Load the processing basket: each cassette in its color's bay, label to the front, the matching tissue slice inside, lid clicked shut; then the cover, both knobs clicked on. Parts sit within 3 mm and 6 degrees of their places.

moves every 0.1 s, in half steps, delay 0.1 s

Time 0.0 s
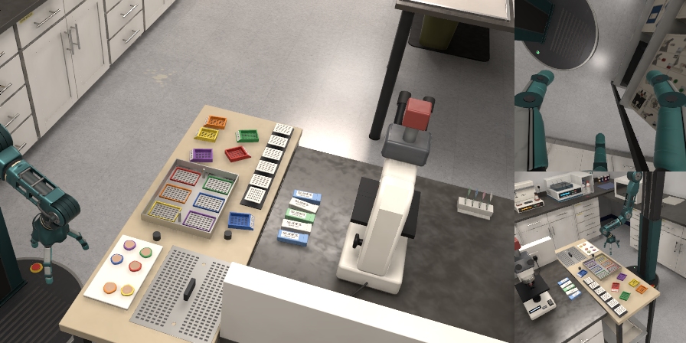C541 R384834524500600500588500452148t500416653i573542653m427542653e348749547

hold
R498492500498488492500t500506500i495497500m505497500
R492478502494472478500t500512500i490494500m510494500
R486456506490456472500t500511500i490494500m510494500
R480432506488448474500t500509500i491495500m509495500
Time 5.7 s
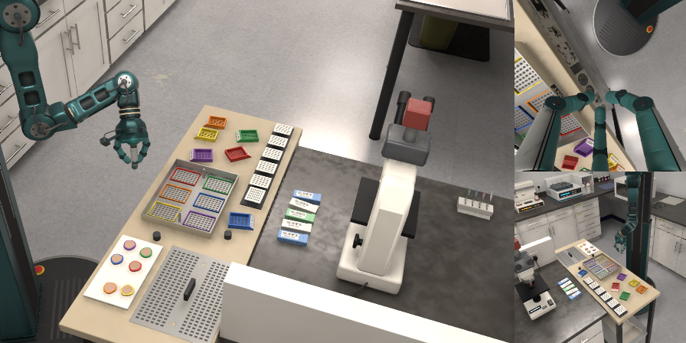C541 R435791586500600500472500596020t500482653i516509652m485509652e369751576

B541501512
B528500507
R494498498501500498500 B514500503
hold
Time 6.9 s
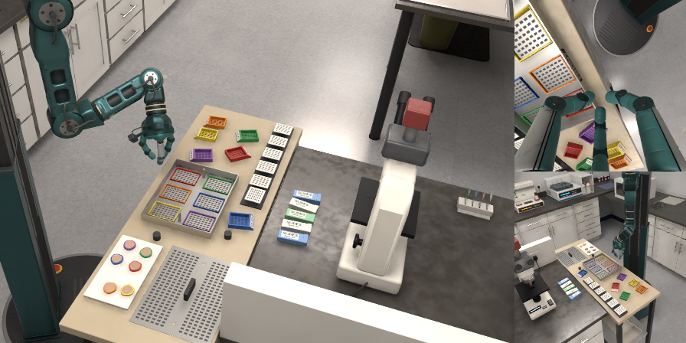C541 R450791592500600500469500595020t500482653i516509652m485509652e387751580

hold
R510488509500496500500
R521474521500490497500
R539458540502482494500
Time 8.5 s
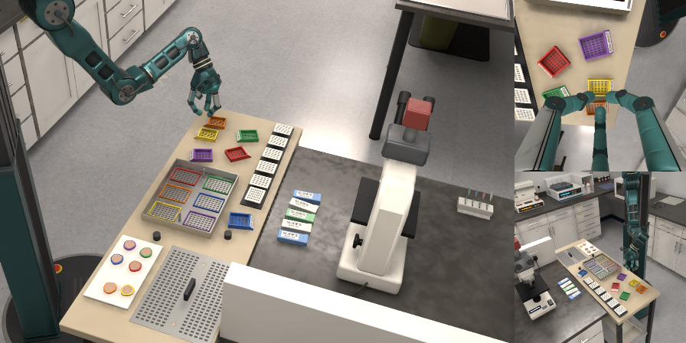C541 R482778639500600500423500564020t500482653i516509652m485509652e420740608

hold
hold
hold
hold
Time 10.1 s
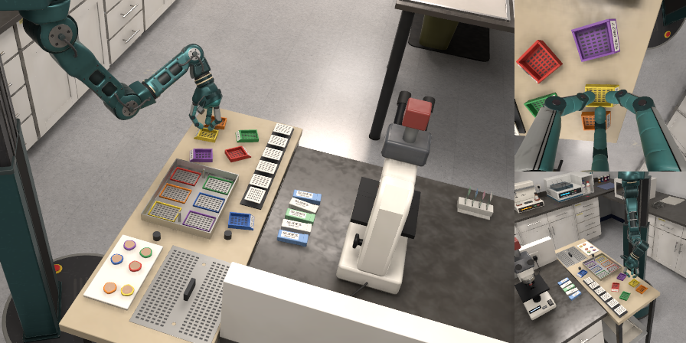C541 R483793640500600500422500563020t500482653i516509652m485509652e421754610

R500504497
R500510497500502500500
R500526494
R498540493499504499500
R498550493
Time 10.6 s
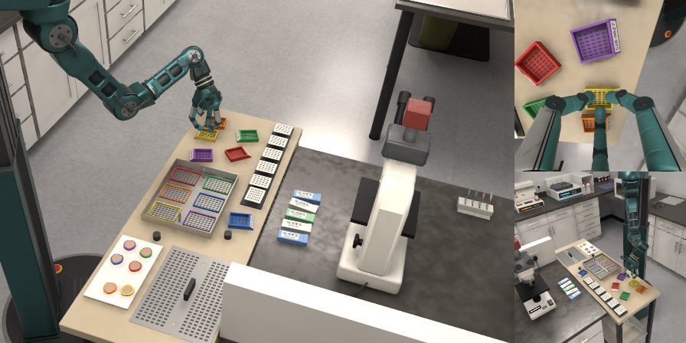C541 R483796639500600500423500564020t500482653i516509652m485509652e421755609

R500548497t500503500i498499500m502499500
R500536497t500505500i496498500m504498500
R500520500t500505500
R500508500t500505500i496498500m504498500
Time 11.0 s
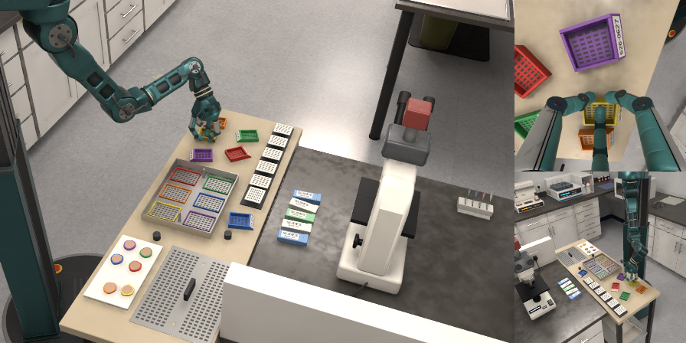C541 R483805638500600499424500565016t500484653i514508652m486508652e419756607

Rt500505500i496498500m504498500
Rt500505500i496498500m504498500
Rt500506500i496498500m500500499
Rt500507499i499500500m500500499
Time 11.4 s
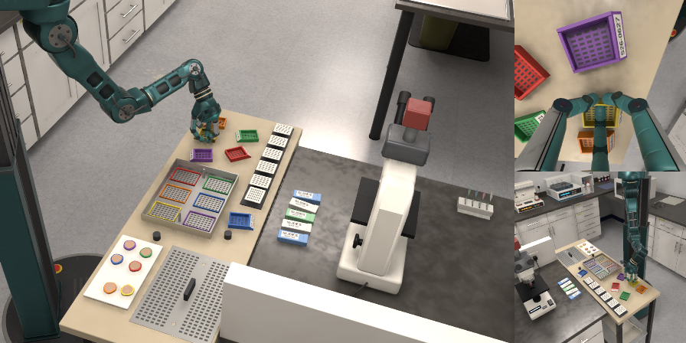C541 R483806638500600500424500565007t500489653i510506653m489506653e419756607

Rt500510494i489493493m513492493
Rt500517488i478487483m525485483
Rt500522483i471483475m533481474
Ri473485477m531482475
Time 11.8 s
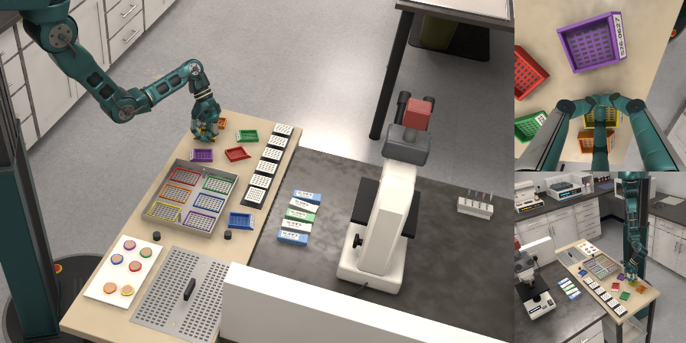C541 R483806638500600500424500565001t500493652i507504651m490506652e419756607

hold
R500498500t500521486
R500488497
R498472490
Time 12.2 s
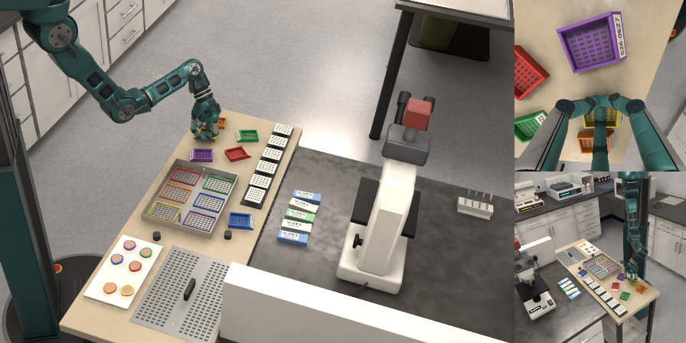C541 R482806638500600500424500565000t500494651i506504651m490506652e419756607

R494452471
R485438447500502500500
R480448423
R476470407500504500500
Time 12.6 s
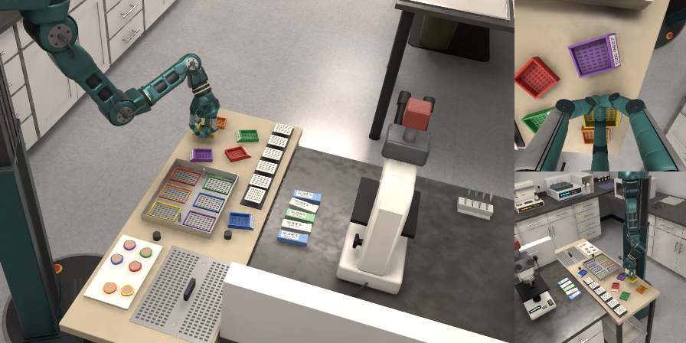C541 R481797633501600500424501565000t500494651i506504651m490506652e418758604

R474490397
R474498397499504501500
R472500398
R472500398499504501500
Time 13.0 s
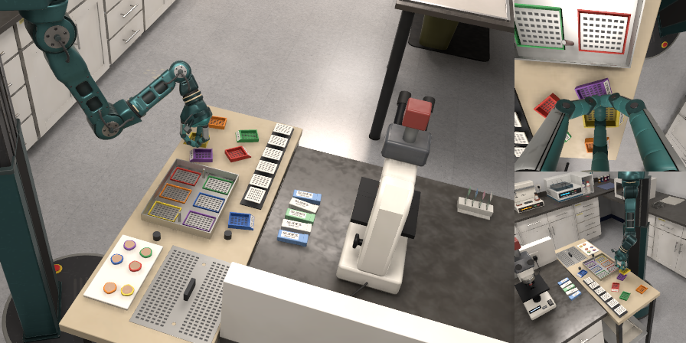C541 R476793612501600500426500567000t500494651i506504651m490506652e410763593

R472500398
R475500398
R474502397500504500500
R474500400
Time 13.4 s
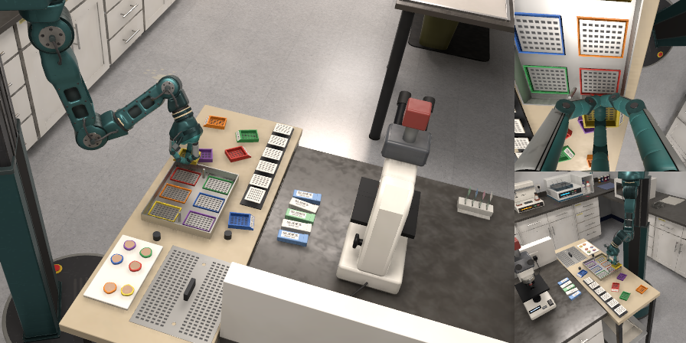C541 R470793590500600500427500568000t500494651i506504651m490506652e401766585

R474500400497504500500t500520487m532483475
R474500397497504500500
R474500400m532483475
R474500400499502499500m532483475
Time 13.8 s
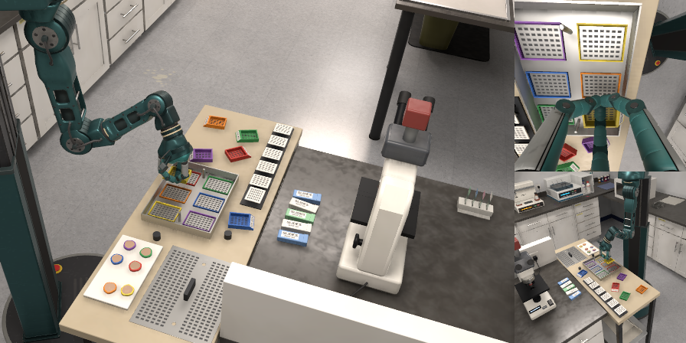C541 R465793568500600500429500570000t500494651i506504651m490506652e394766581

R476500404499504499500m532483475
R478500414m532483475
R485500439m532483474
R491500465m532483474
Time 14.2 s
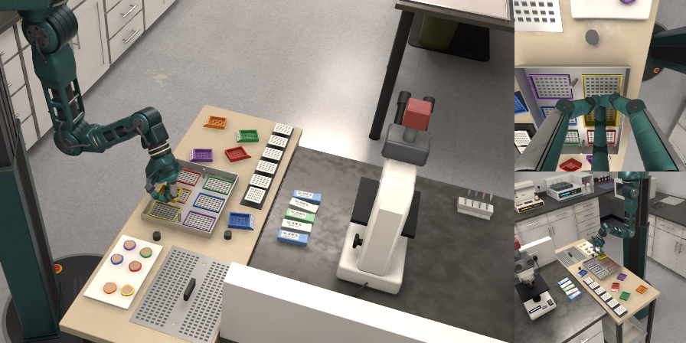C541 R459793548500600501431500572000t500494651i506504651m490506652e392767579

R496500486m532483474
Rt499520487m532483474
Rt499520487m532483474
Rt499520487m532483474
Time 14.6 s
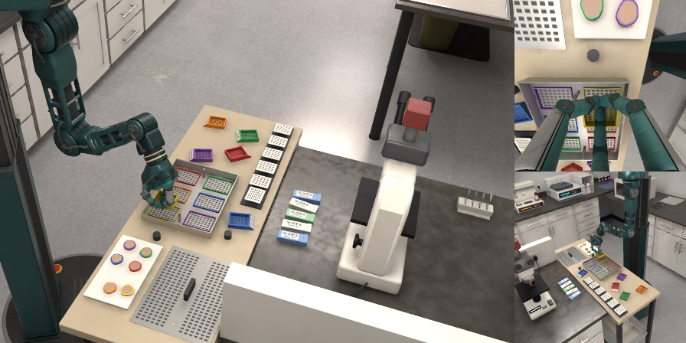C541 R458793543500600500431500572000t500494651i506504651m490506652e392767579

Rt499520487m532483474
Rt499520487m532483474
Rm532483474
Rt499520487m533483473
Rt499520487m533483473
R500504500500502500500t499519487m533484473
R503510500t499519487m533484473
R503528500501504501500t499519487m533484473
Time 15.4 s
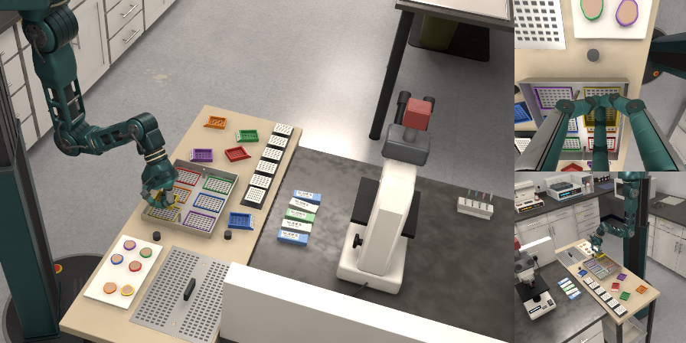C541 R458793544500600500431500572000t500494651i506504651m490506652e392767579

R503544500t499519487m533484473
R503544500499502501500t499519487m533484473
R501532501m533484473
R500518500m533484473
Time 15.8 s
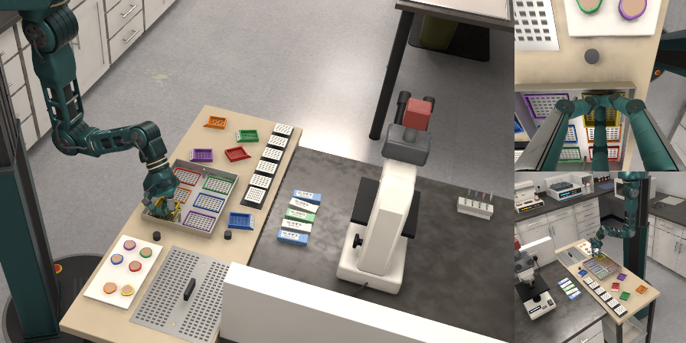C541 R459801543499600500432499574000t500494651i506504651m490506652e390767580

R500510500t499519488m533484473
R500506500t499519488m533484473
R500506500t499519488m533484473
Rt499519488m533484473
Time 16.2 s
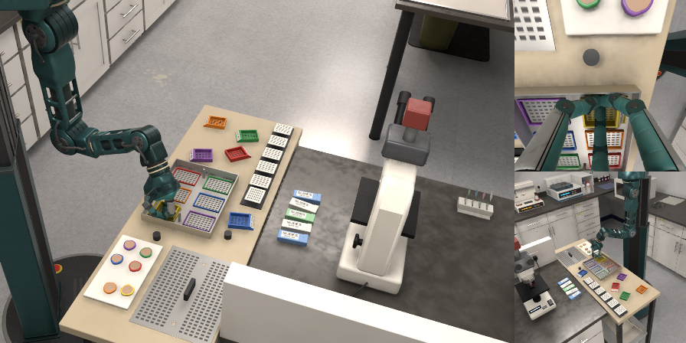C541 R459804544499600500432500574000t500494651i506504651m490506652e389767580

Rt499519488m533484473
Rt499519488m533484473
Rt499519488m533484473
Rt499515491i479488484m527487481
R500500500t500505498i492496496m510495495
R500498500t500499500i501500500m499500500
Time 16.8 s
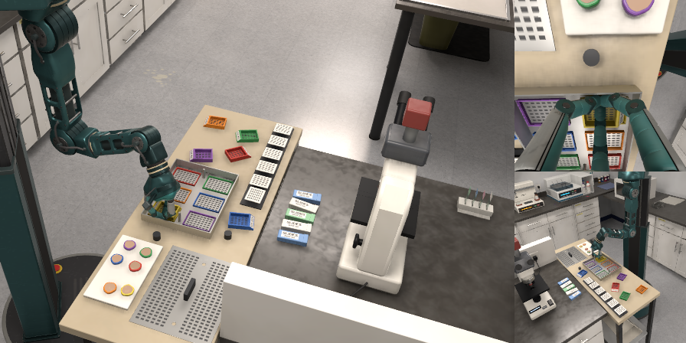C541 R459804544500600500432500574000t500494651i506504651m490506652e389767580

Rt500499500
Rt500498499i501501499m499500499
Rt500498499i502501499m499500499
Rt500494500i504502500m497502499
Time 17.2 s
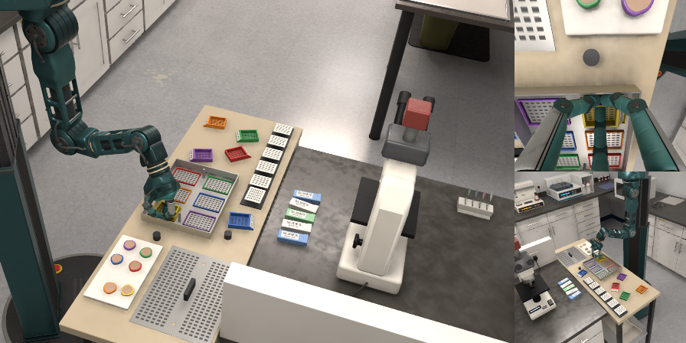C541 R459804544499600500432500574005t500491651i508505651m487507652e389767580

Rt500493501i506503501m497502500
Ri505503502
Rm500500501
hold
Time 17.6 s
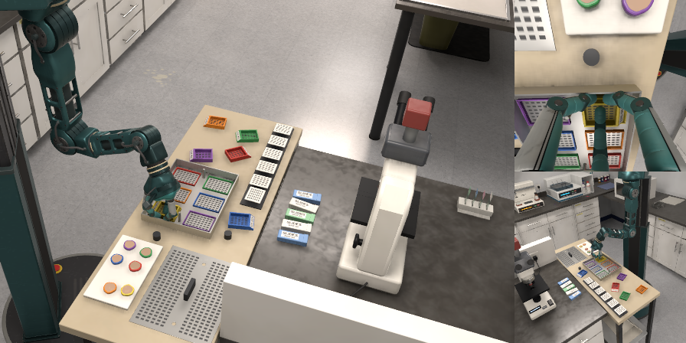C541 R459804544499600500432500574015t500484652i512507651m485509652e389767580

R499498499t500499500i504502501
R500488500i504502502
R502474504t500498500i505503502m499501500
R513458519501498499500i503502501
R524448537501496499500i500500499
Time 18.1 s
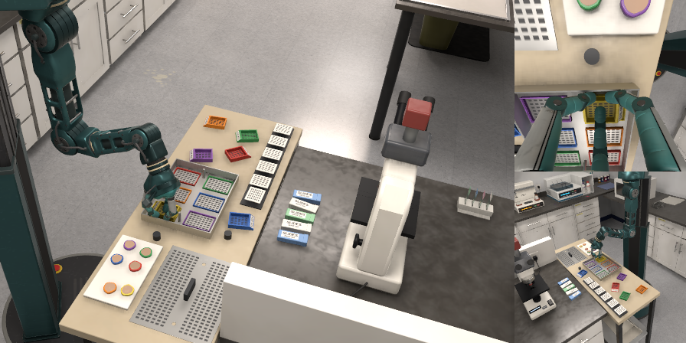C541 R459801544499600500432500574018t500483652i516509653m485509653e390767580

R538462557500492500500
R549482575501490501500
R553496585501488501500
R554498587500488500500
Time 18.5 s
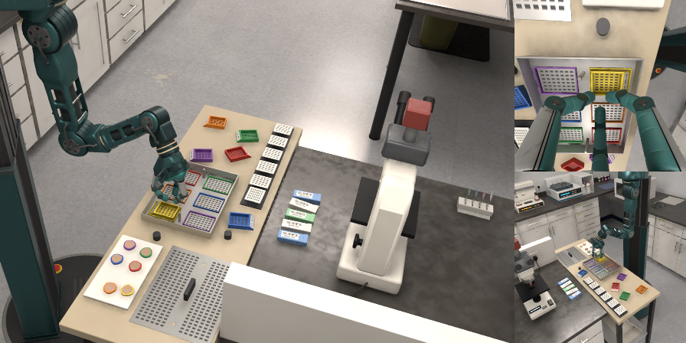C541 R466793555500600500429500570020t500482652i516509652m484509653e396766579

R555500589500488500500
R555500586503488500500
R555500586503488500500
R555500586501488499500
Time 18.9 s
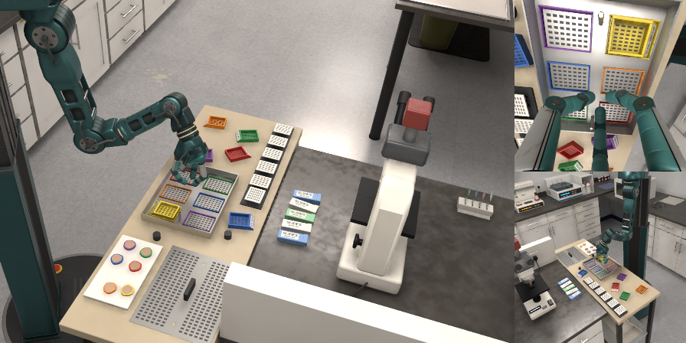C541 R478793574499600500423500564020t500482652i516509652m484509653e405765582

R555500589501488499500
R554500587501488499500
R555500586500488500500
R555500586500488500500
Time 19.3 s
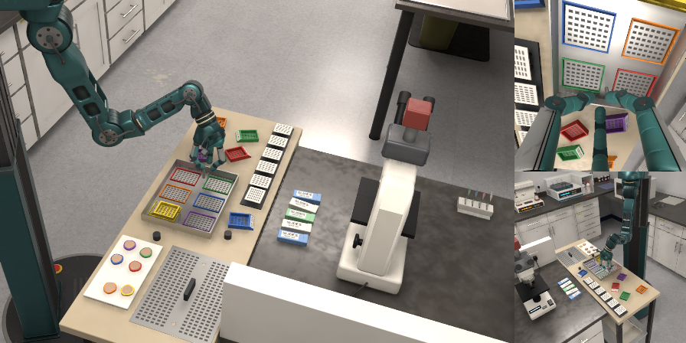C541 R489793592500600500418500557020t500482652i516509652m484509653e416762588

R555498586501488499500
R555498586501488499500
R554500587501488499500
R554500587501488499500
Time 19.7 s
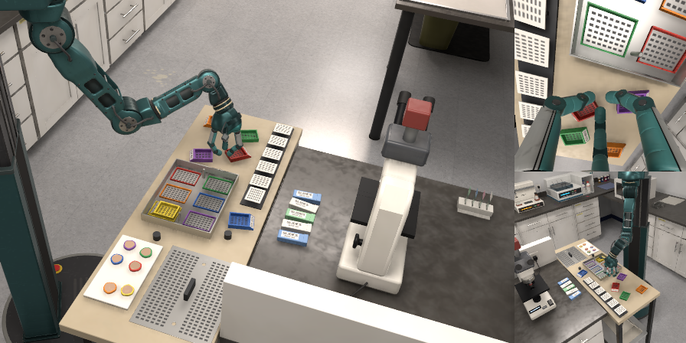C541 R501793611499600499413500549020t500482652i516509652m484509653e427755596

R555500586501488499500
R555498586501490499500
R550502582501490499500
R546508572501490499500
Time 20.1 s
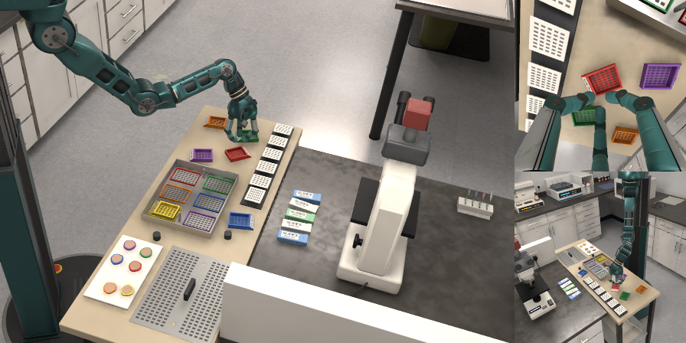C541 R513794629500600499409500542020t500482652i516509652m484509653e439745607

R533510550501492499500
R519506527
R508504509
hold
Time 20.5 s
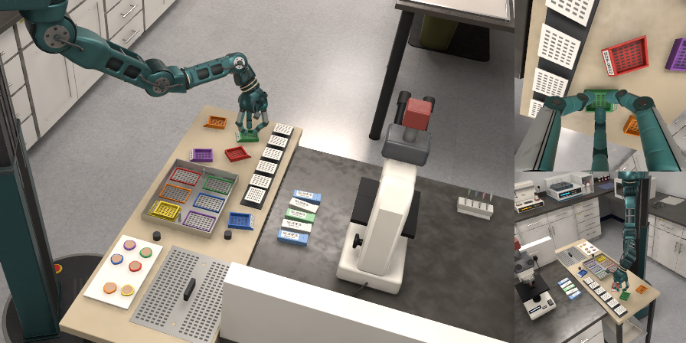C541 R520795641500600499407500536020t500482652i516509652m484509653e446734614

hold
hold
R500500500
hold
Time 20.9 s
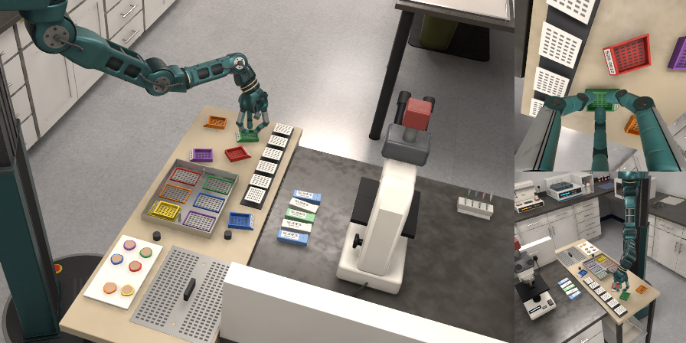C541 R520795641500600500407500537020t500482652i516509652m484509653e446734614

hold
R500500500
R500504500
R500518500
R500534500501500501500
R500544500
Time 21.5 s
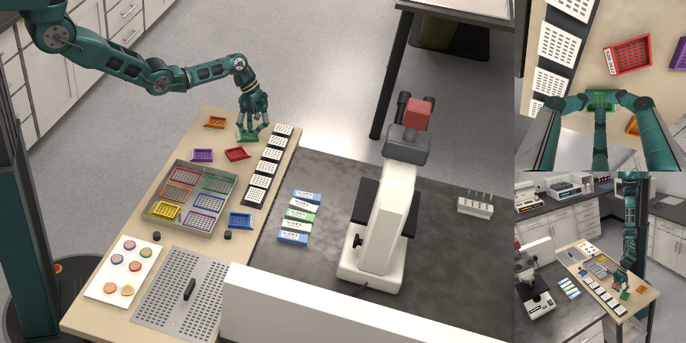C541 R520797641500600500407500537020t500482652i516509652m484509653e447734615

R500546500t500502500i498499500m503498499
R500534500t500504500i496498500m505497499
R501518501t500504500m505497500
R500508500t500504500i496498500
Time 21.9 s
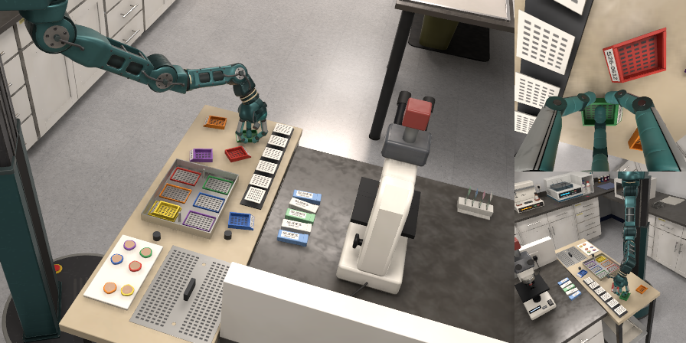C541 R520806641499600501407499537016t500484652i514508652m486508652e448731615

Rt500504500i496498500m504498500
Rt500504500i496498500m504498500
Rt500505500i499500500m499500500
Rt500506500
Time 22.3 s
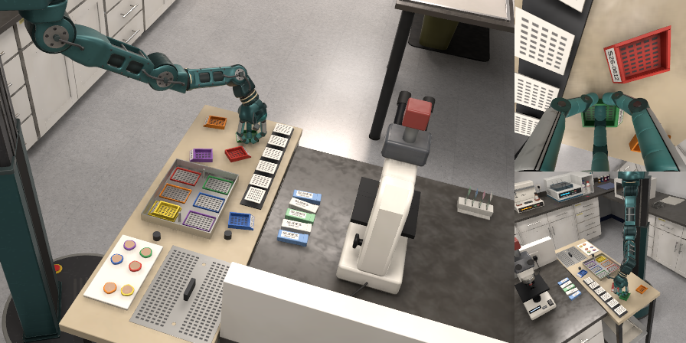C541 R520806641500600501407500537008t500488653i511506653m490506653e449730616

Rt500506499
Rt500505497i494496497m506496497
Rt500513492i482490489m519489489
Rt500521485i473485479m529484478
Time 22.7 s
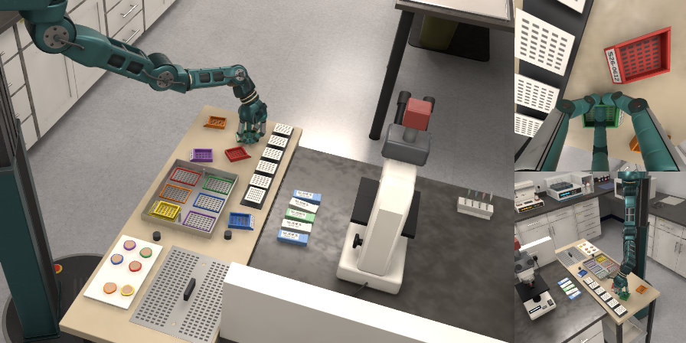C541 R520806641500600501407499537005t500491653i510506652m489507652e449730616

Rt500524484i473485478m531482475
R500500500
R500490497i474485478m530483476
R498476493t500522485
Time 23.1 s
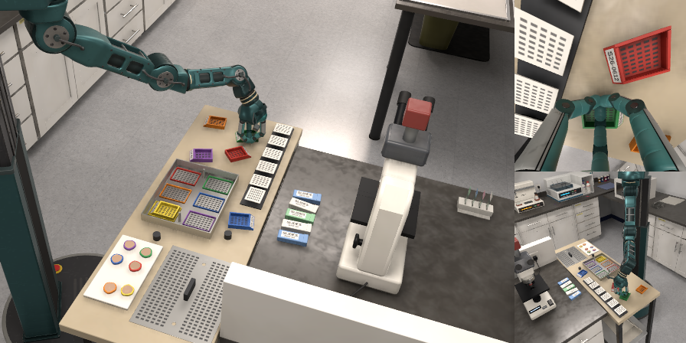C541 R520806641500600501407499537000t500494651i506503650m490506651e449730616

R493458478499504499500
R486444458500508500500t500520487i476486481m528484479
R475454435500512500500t500516490i481489486m523487484
R467472417500516500500t500519488i478487483m526485481
